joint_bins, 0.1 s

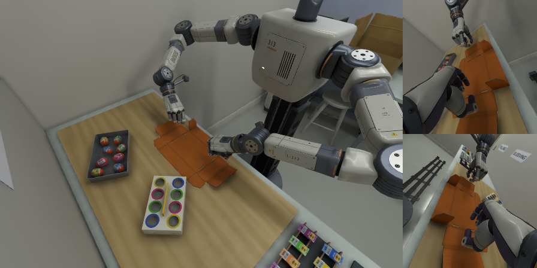R joints 60 67 -82 106 116 -44 -63, 457 -211 78, 3 17 -98, 18 97 17, 14, tips 18 26 106, 17 67 107, 6 43 74, -10 40 66, -21 39 60. L joints 76 47 -104 118 62 -27 11, 437 36 78, 6 -16 -99, -34 93 -17, 14, tips 17 -26 106, 17 -67 107, 6 -43 74, -10 -40 66, -21 -39 59. Torso joints 732. Base. Camera 790 381 688, -43 -55 -71, -80 60 2

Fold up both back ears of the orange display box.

128 118 130 108 134 121 118 37 128 128 128 128 128 128 128 128 128 128 128 128 128 128 128 131 125 123 113 157 133 98 37 128 128 128 128 128 128 128 128 128 128 128 128 128 128 128 128 128 128 128
